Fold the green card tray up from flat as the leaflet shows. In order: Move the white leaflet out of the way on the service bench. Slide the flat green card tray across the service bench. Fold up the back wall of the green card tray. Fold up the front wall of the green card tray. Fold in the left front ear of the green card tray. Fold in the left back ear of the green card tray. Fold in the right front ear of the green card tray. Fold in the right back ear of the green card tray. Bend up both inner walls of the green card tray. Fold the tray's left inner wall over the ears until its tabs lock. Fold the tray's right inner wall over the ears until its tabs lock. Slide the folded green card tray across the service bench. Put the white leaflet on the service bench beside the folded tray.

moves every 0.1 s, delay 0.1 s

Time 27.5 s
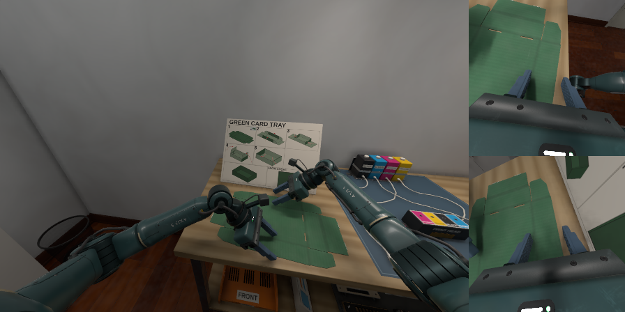C529 R534616367430569516526505596060e580579284 L524615317570570484474505404060e418596300

hold
hold
R499505497 L501505503501501501500
R498504493 L502504507
R497504489 L503504510
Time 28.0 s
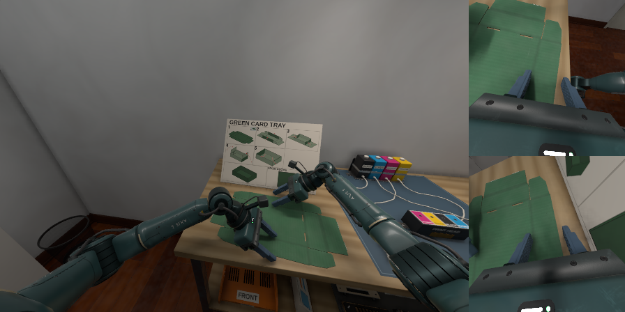C529 R534618367430569517527504596061e580580284 L525616317571569483473504404061e418596300

R496504488498500500500 L503503513
R497502492 L503502512
R498500495499499500500 L502499509501498500500
R498498495503499499500 L502497509497498501500
R497496494509499497500 L502494509492498502500
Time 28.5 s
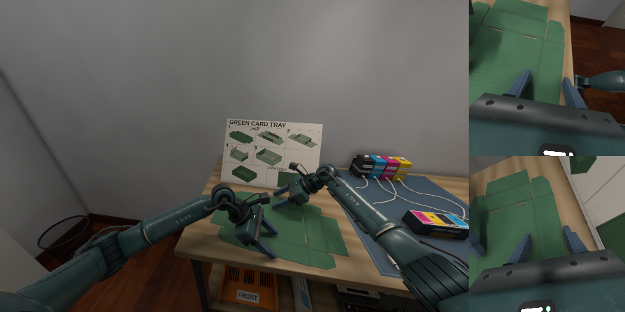C529 R534617364430569518528503596063e584583280 L525616319569569481471502404063e420595301

R497496493511498496500 L501493509490498503500
R496496492511498497500 L501492509489498503500
R496496492510498497500 L501493510490498503500
R496498493506499498500 L501495509494498502500
R497502497497499501500 L500499505503498500500
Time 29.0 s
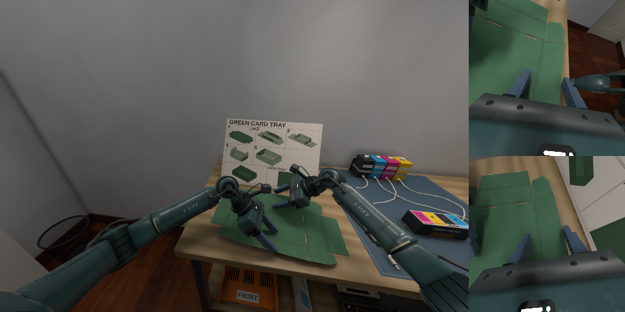C529 R533614363435568533527480594063e590587274 L526613320565568466472481406063e425593305

R498506501488498503500 L499503501512498497500
R499505502484498504500 L498503499516499495500
R499502502484499504500 L498501498515499495500
R500500503487499504500 L498500497512499497500
R500499504491499503500 L498500496509499498500
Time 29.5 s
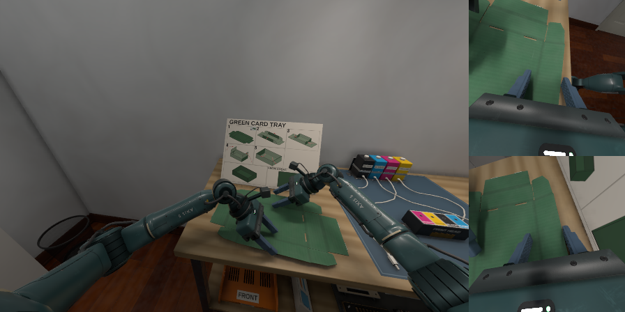C529 R533615364432569522527497596061e585583279 L525614319569569478472497404061e421594303

R501502505495500502500 L499502495506500498500
R501505504497500501500 L499505496
L499505498501500500500
hold
R500500500 L500500499
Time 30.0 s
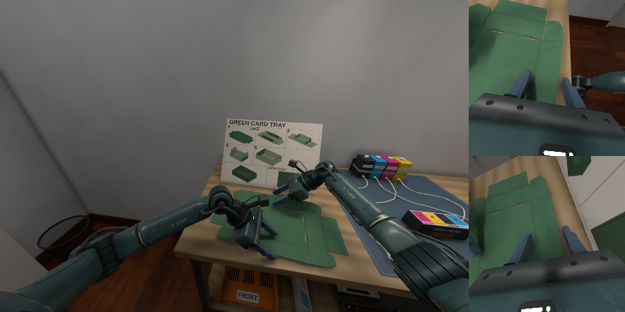C529 R534617366429569514526507596060e580579284 L525615318571569485473507404060e417595300

hold
L500500500
R499502498 L500502501
R498504496501500499500 L501503503499500500500
R498503494 L501502504
R498501492499500500500 L502501505
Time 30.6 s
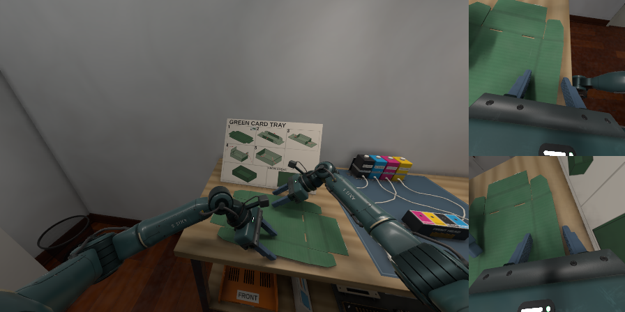C529 R533617366429569515527506596061e581580283 L525616318570569484473506404060e418595300

R498496493496500501500 L501501504500499500500
R499491495493500502500
R497486493492499502500 L500501503
R496484490492499502460
R496484487494499502460
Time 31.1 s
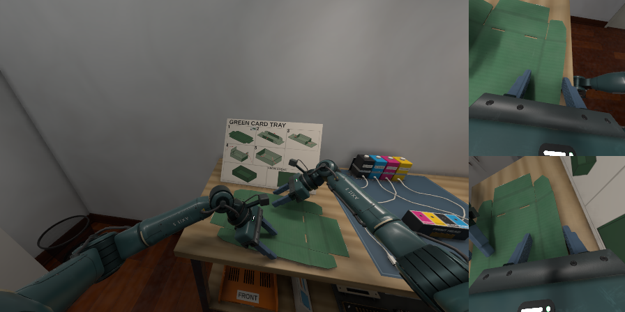C529 R533614363428569512527512595062e582580283 L525616319570569483473504404061e418595301

R495487485495499501462
R495493483497499500500e506508492
R495495483499499500500
R495498484500499500500
R495501484
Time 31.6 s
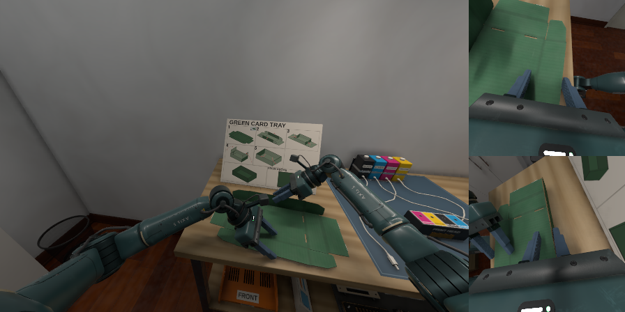C529 R531607356428569508527517595021e586582280 L525616319570569483473504404061e418595301

R495508483
R495511484
R499503496
R503493511
R506491523
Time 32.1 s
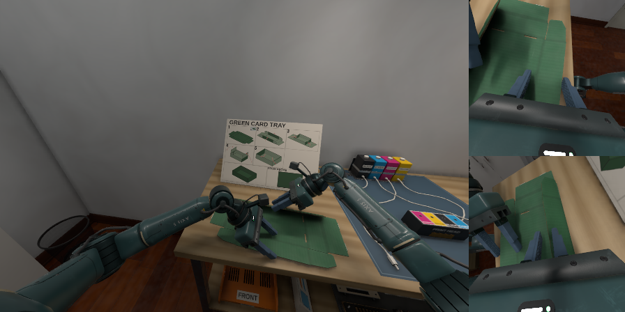C529 R529609350427568508526517595020e589586275 L525616319570569484473505404061e418595301

R507494527500500500500
R507496527502500500500
R507496525504500499500
R506491519507501498500
R504487510508502497480
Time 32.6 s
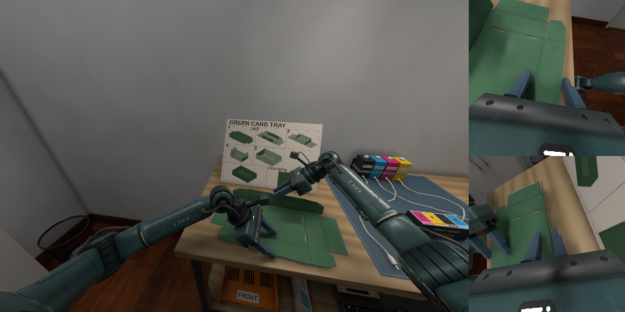C529 R532606363428568509526515596020e582577284 L525616319571569484473505404061e418595301

R505490492504506494500 L500501498
R507498476500510491500 L499500496
R508505468498512490500 L499500495
R507509468498513490500 L499499496
R506516471498513490500e519513477
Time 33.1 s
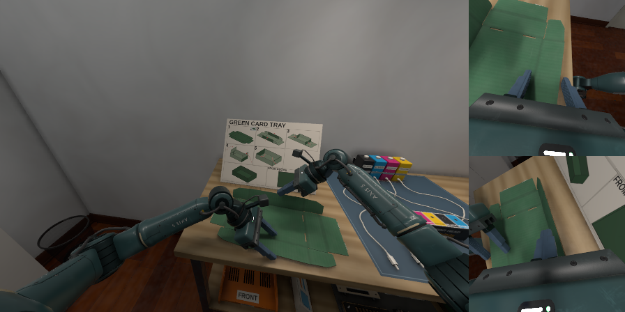C529 R536603357439576521539506592000e592580277 L525616318571569485474505404060e418596300

R505522476497513491500
R503528484497512491500
R502531491497511491500
R501525496498507494500
R500517499
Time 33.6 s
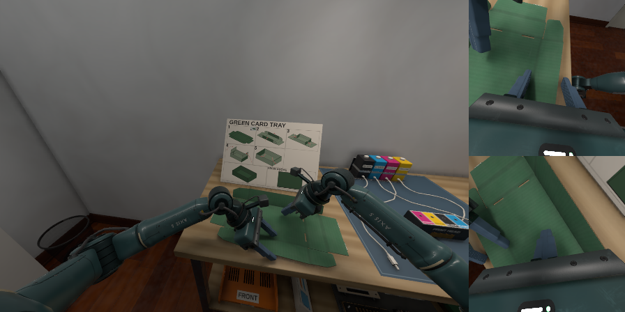C529 R538615346459586529559501581000e598585268 L524616318571569485474505404060e417595300

R500508500
hold
hold
hold
R500508500499500499500
L500501501
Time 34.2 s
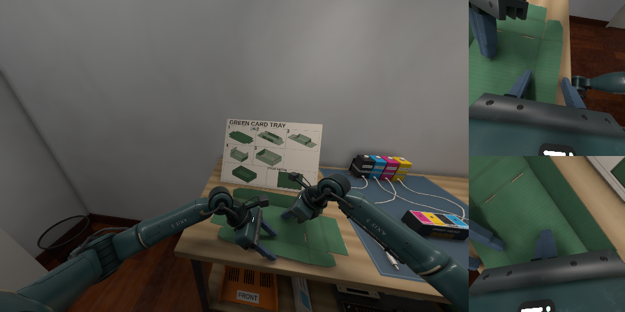C529 R538618346461587531561499579000e598586268 L525616318571569485474506404060e417595301

hold
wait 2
L501502502
L501503504501500500500
L502502507
L502501510501500500500
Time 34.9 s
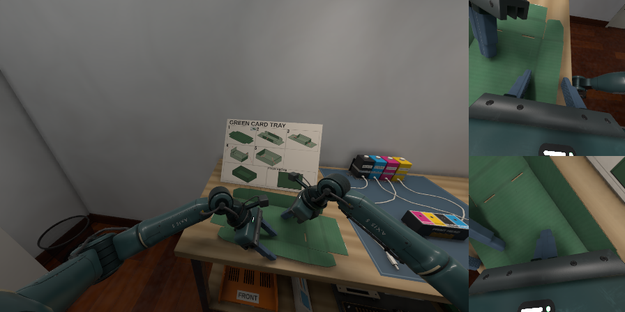C529 R538618346462587531561499579000e599586268 L525616318571569485473506404061e418596301

L502496509504500499500
L502490506507500498500
L502485508508499498500
L503483511508499498460
L504483514506499498460
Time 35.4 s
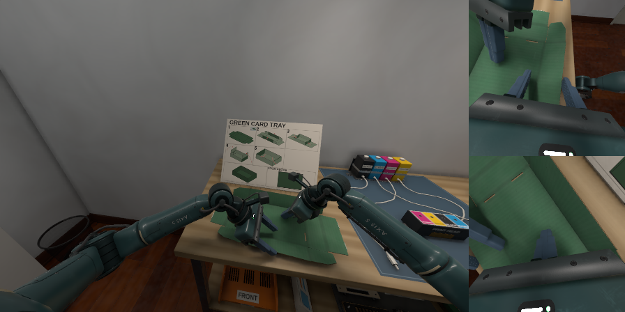C529 R538618346462587531561499579000e599586268 L525613321572569489473513405061e418594302

L505484516504499498462
L505488518501499499500
L504491517
L504495517
L505501517500500500500
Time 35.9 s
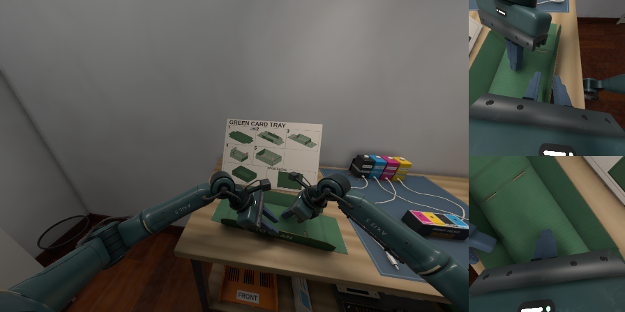C529 R538618346462587532561498579000e598586268 L527606327573568492473517405021e421591305

L505506519
L504510518
L500503504
L496495489
L493492478
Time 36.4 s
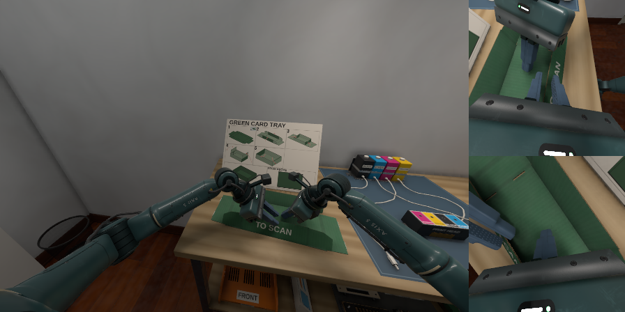C529 R538618346462587532561498579000e598586268 L529607334573568492473517405020e424590307

L493495474e489505493
L493497473498500501500e491506493
L494497475496500501500
L495492481493500502500
L494487489492500503480
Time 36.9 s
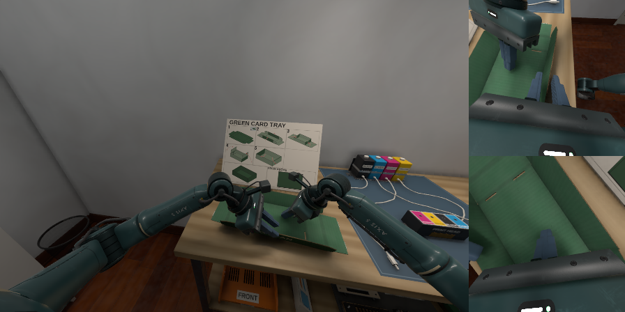C529 R538618346462587532561498579000e598586268 L525604321572569491474515405020e419592304

L481487498494498505500
L465493504497496507500
L456498507498494507500
L456501508498494508500
L457504507498495508500
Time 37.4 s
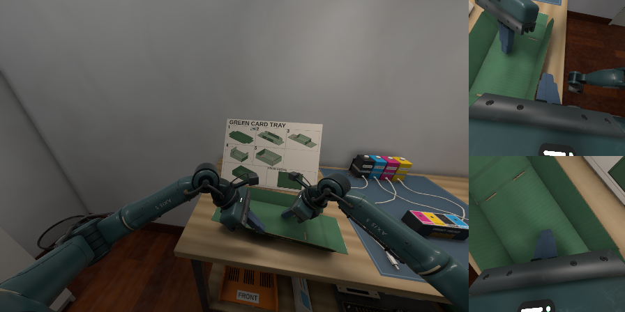C529 R538618346462587532561498579000e598586268 L512600320566574489478504402000e410587304

L459504507499495507500
L466504505499496506500
L476503505499497505500
L487503503
hold
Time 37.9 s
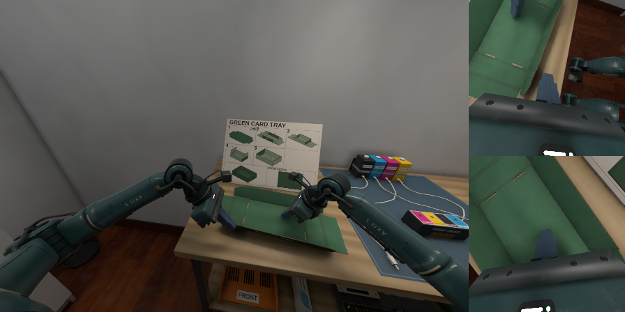C529 R538618346462587532561498579000e599586268 L493601323558581492486500401000e397582299

hold
hold
L500510502
L500520503
L499525504500501500500
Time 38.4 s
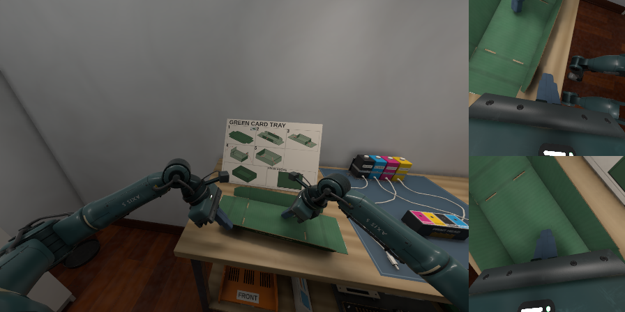C529 R538618346462587532561498579000e598586268 L492603324557582492486500401000e396582298

L498522506
L491511515
L486500525
L496493527
L512492523
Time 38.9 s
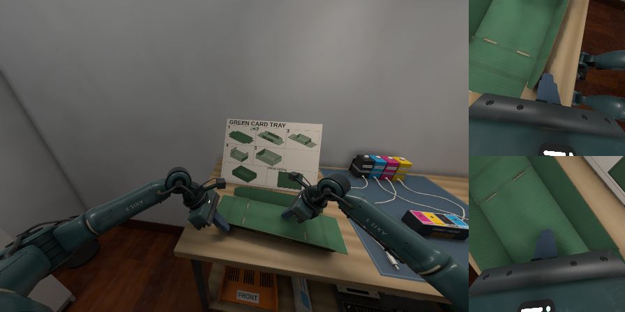C529 R538618346462587532561498579000e598586268 L489611330557582492485500401000e395583296

L525494522
L529496522
L530499512
L529501500
L526504489
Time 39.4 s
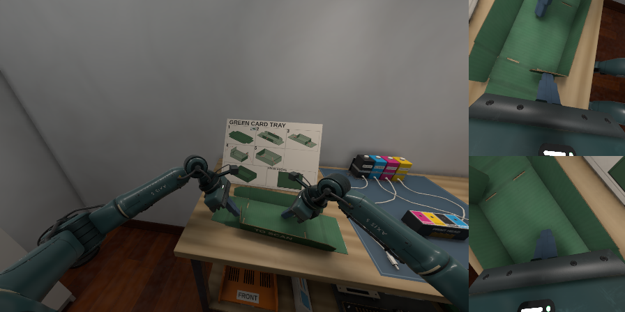C529 R538618346462587532561498579000e598586268 L500608340557582491485500401000e408583305

L521505484
L516505486
L508503495
L493498514500496500500
L478493532500491500500
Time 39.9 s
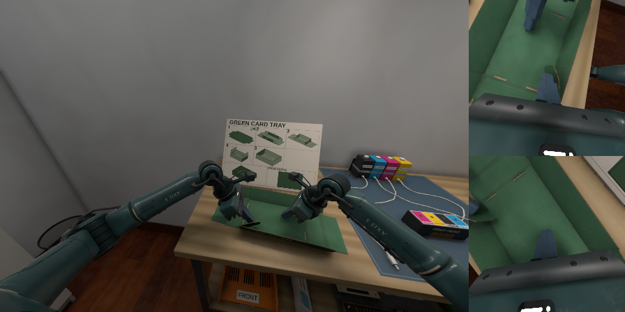C529 R538618346462587532561498579000e598586268 L510610335557582492485500401000e414585307

L470487539500488500500
L470484539500488500500
L479484541500488500500
L491487544500488500500
L505493547500488500500
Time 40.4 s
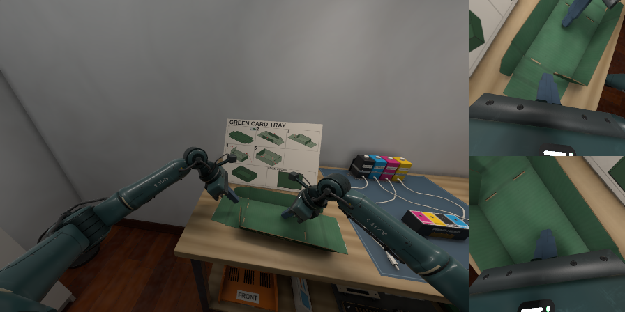C529 R538618346462587532561498579000e599586268 L497603354557582503505500400000e409580308

L515497548500488500500
L519499548501489500500
L520502547501488500500
L518514539501488500500
L516526529500489500500
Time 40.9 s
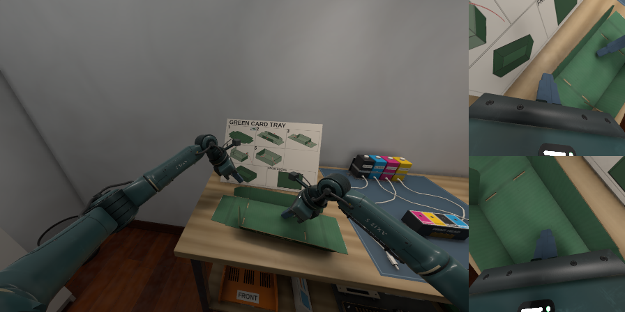C529 R538618346462587532561498579000e598586268 L504601379556582515526500403000e425574315

L510530516500491500500
L505526503501493501500
L496513489
L489499478e475513491
L488491469
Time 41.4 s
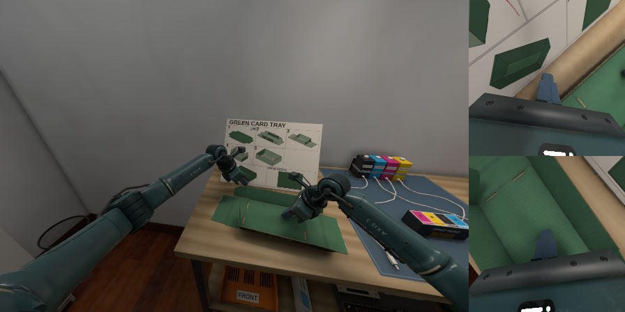C529 R538618346462587532561498579000e598586267 L508613384552582523539500408000e431577315

L491490463
L497494462499500500500
L503497466
L514500477
L524502488
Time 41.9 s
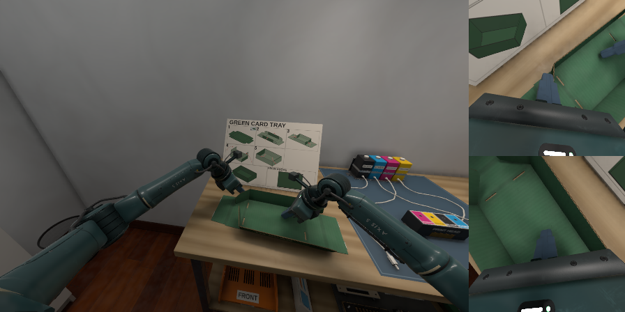C529 R538618346462587531561498579000e599586268 L504608367552582523540501408000e417581310

L531504492
L532504493
L522504497
L510503500
L503503490
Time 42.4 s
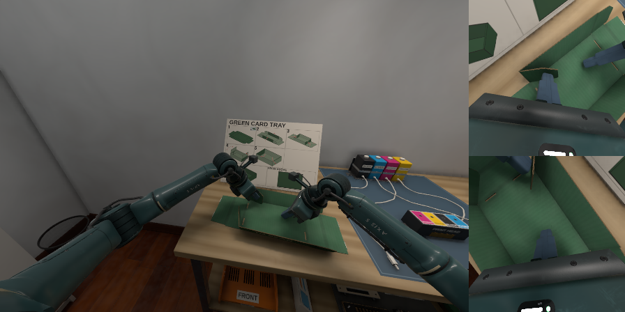C529 R538618346462587531561499579000e598586268 L517610362552582523540500408000e426583312

L502504477
L501505469
R499505498 L502505470
R502490494499497501500 L507504482499503502500
R504476491499495502500 L511502495498505504500
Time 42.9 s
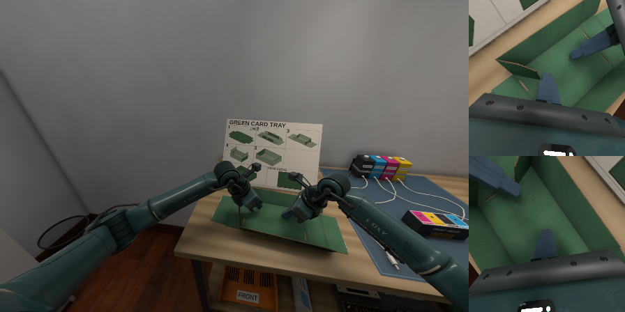C529 R538618346462587531561499579000e599586268 L519611350552582523540500408000e423586309

R504476495 L509500500499504503500
R502490498
hold
hold
hold
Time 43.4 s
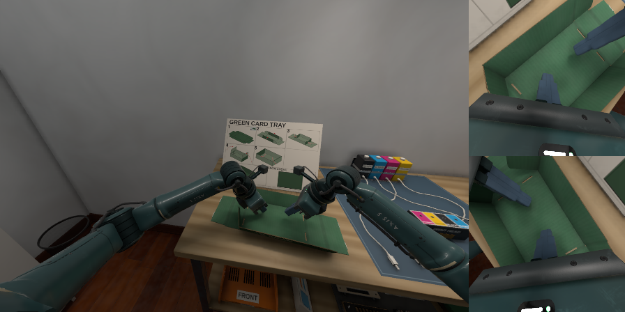C529 R540611343459587529558500581000e601583267 L522612349550584519535500406000e427585310

R505488489501497501500 L507501501499503503500
R510477476502495502500 L513502501498506505500
R514479466502494502500 L516503501498507506500
R514489462501494502500 L513507502498507506500
R514495460501494502500 L513507503499507505500
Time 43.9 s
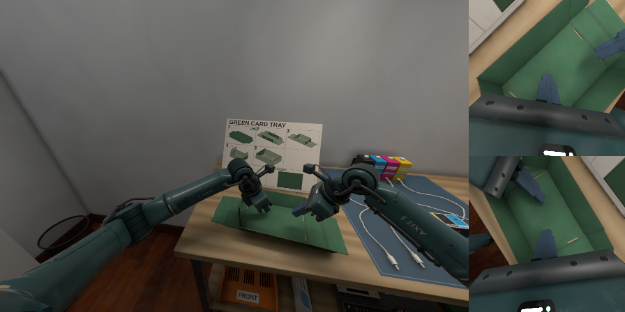C529 R543604335456585528553500585000e607582261 L526613349546587514529500404000e433582313

R513497459501494503500 L513507503499507505500
R511500459501494503500 L508507502
R510502461500494502500 L503507501
R508503468500495501500 L500507500500500500500
R505503477500497501500 L500506500
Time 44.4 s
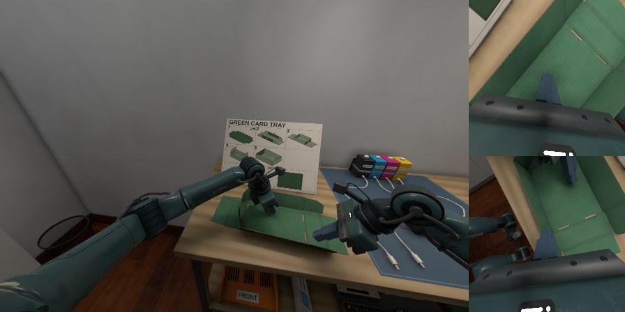C529 R550602312449582525543500590000e620578238 L531617350542591509520500402000e441580314

R503503488500498501500 L500505500
R501501496
hold
hold
hold
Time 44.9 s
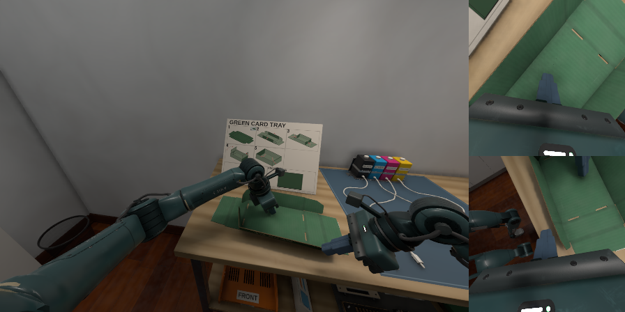C529 R551603307448582524541500591000e621577235 L531617350542590509520500402000e441580314

hold
R500501501
R501501502
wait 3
R500510500
R500520500
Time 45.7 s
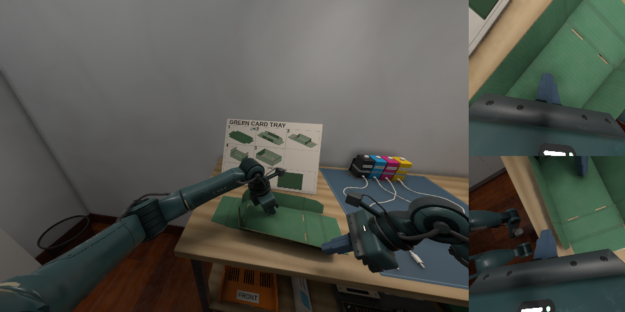C529 R551603307448582524541500591000e621577235 L531617350542590509520500402000e441580314

R501525500
R503523501500499500500
R514511506
R524499513
R517493520
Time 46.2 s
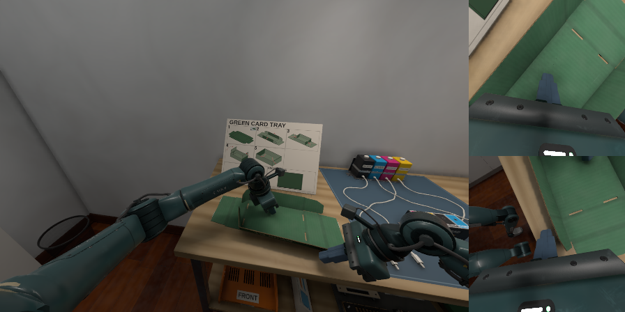C529 R555612309447582523540500592000e621579232 L531617350542590509520500402000e441580314

R502493526
R491494532
R486496533
R481498526
R476501516
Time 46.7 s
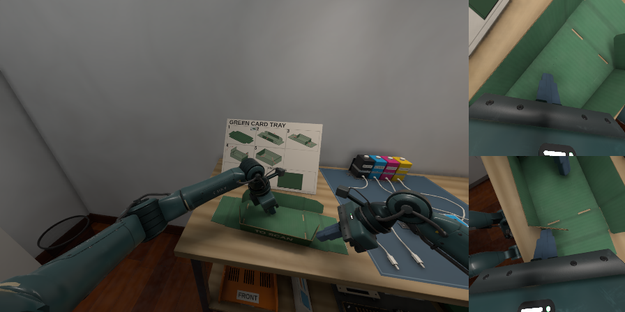C529 R555610322447582523540500592000e616582245 L531617350542590509520500402000e441580314

R473504505
R473505497
R479504496
R490503500500501500500
R514498509500505500500
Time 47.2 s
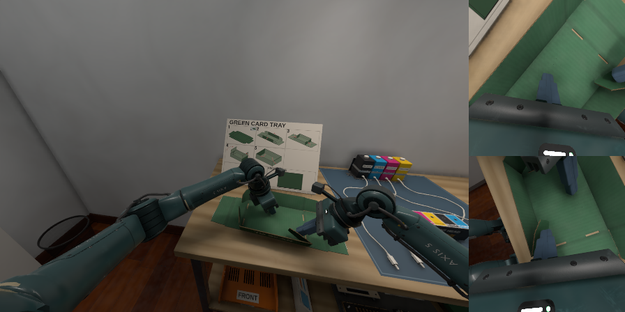C529 R541611325448582523540500592000e610586252 L531617350542590509520500402000e441580314

R536492516500509501500
R548486518500511501500
R548484518500512500500
R539484526500512500500
R529488536500512500500
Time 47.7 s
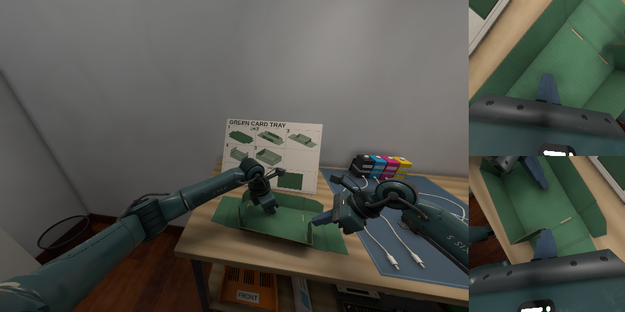C529 R558606332451582531554500584000e615581249 L531617350542590509520500402000e441580314

R518493546500511500500
R512497551500511500500
R508499553500512500500
R506502552500512500500
R503515544501512499500
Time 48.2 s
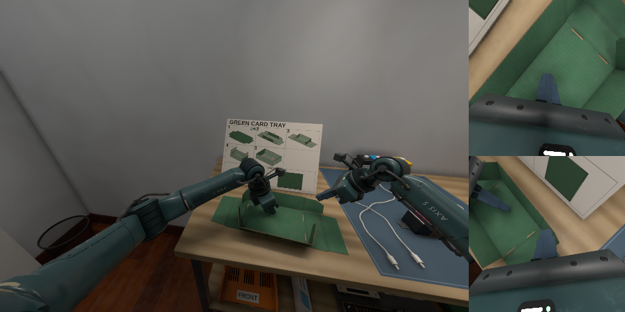C529 R569602355459582540570501571000e608578263 L531617350542590509520500402000e441580314

R501529533501512499500
R499533518500510500500
R498527504500507500500
R498513486e506513485
R498499472
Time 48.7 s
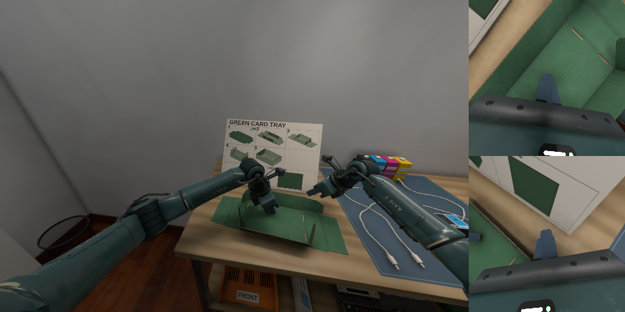C529 R569614369467582547582501557000e600580271 L531617350542590509520500402000e441580314

R495489466
R489487465500500500500
R484491466
R481495470500500500500
R477499486
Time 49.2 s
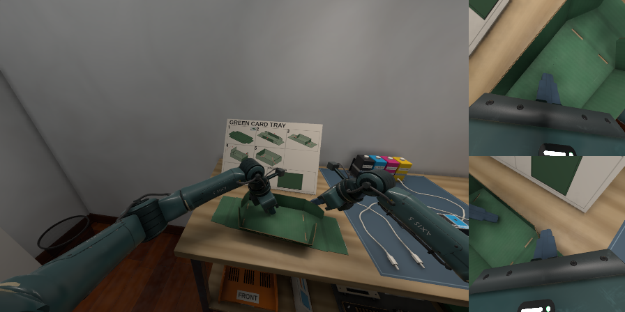C529 R564610351468582548583500556000e609583257 L531617350542590509520500402000e441581314

R473501502
R468504509
R469505510
R480504510
hold
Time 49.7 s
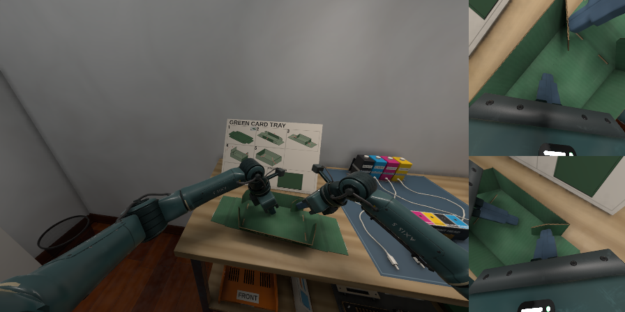C529 R551611351468582548583500556000e604585262 L531617350542590509520500402000e441580314

R506500493
R513498479
R517497472
R517496473499501500500 L499503499500499500500
R515495479499506500500 L492490496500492500500
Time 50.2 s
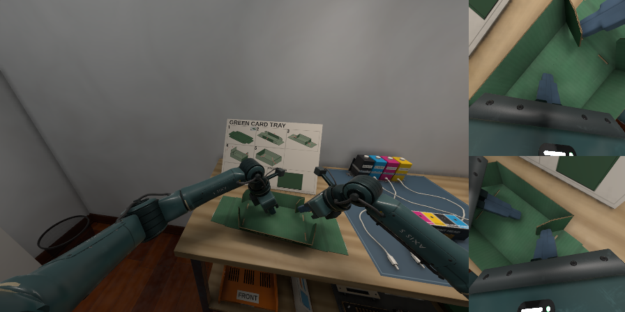C529 R554610344468582548583500556000e610585255 L531617350542590509520500402000e441581314

R513493486499510501500 L486477494500487499500
R507495493499508501500 L489478496500490499500
R503498498 L495491498
L500499500500499500500
L500500500
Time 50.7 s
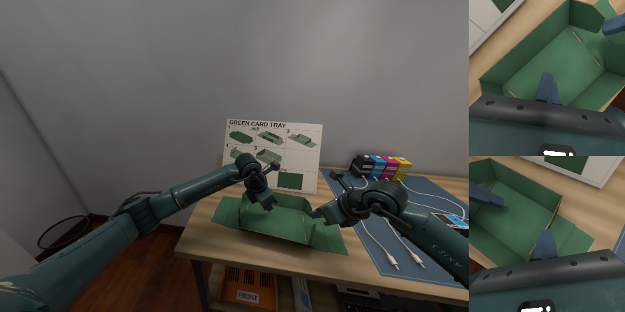C529 R558608338472582550588501547000e612584251 L527610348541590514533500406000e436579314

hold
hold
hold
R506497496499506500540 L492485497500493499500e495500500
R511494491499512500540 L483470494500485498540
R514493489499515500540 L474467495500482498540
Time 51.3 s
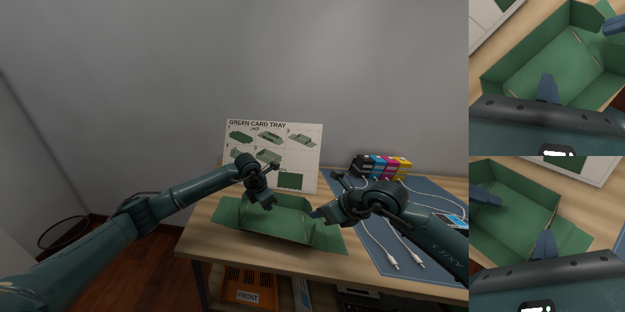C529 R559607338474582550590502544004e613583250 L526608348541590516537500407000e435579314

R515495489498515501500 L468474499500482499540
R516498490498515501500 L463484504500481499536
R516500490498515501500 L460492507500481498500
R516503491498515501500 L458499509500482498500
R516506493498514501500 L458502510500482498500
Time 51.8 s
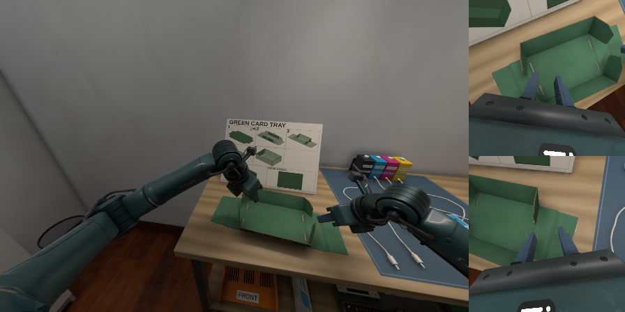C529 R567605332487584553598503518044e616582245 L508596348536588530566499425035e422578313

R516510494498514500500 L460508510500482499500
R514511495498515500500 L462514510500482499500
R512513495499515501500 L466522509500482498500
R510515496499514501500 L470529508501482498500
R508517497498514500500 L478535506501482499500
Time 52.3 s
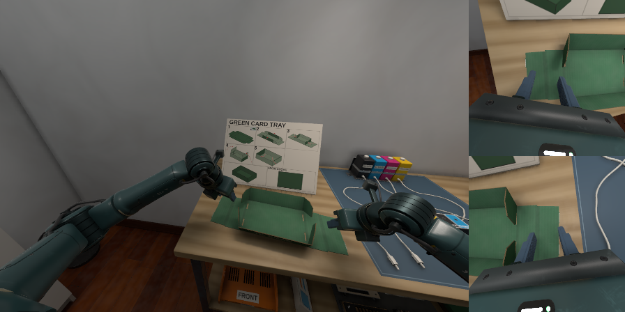C529 R575610329500585552599505491044e616583242 L487601354527587541587496451044e407581306

R506518499498514500500 L486538504500483499500
R504518499499509500500 L493531502500489499500
R501516499 L498521500
R500509500 L500510500
hold
